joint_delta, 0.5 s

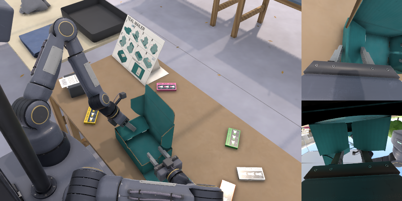R joints 46 70 18 100 46 60 19, 407 -103 79, 11 99 -6, -99 11 0, 47. L joints 18 51 23 131 31 -33 -45, 422 95 65, 47 -27 -84, -11 -96 25, 52. Torso joints 575. Base. Camera -48 -623 1098, 45 54 -71, 77 -64 0

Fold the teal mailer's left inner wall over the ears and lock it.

R500504495496496495500502 L434522473493563432463499 T497 B500500500
